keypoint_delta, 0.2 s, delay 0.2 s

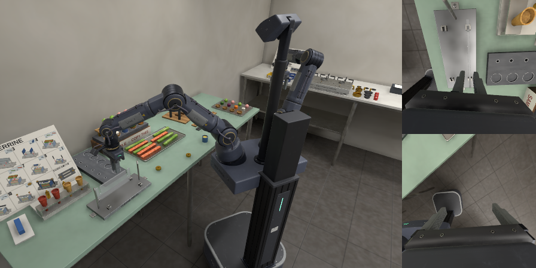R 546 573 1628, 0 100 0, 91 0 42, 110. L -384 754 939, 0 100 0, -74 0 67, 20. Base. Camera 888, 2 50 86, 100 -3 0

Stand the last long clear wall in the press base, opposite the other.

R500500500 L511481509499500523503500475 B500500500
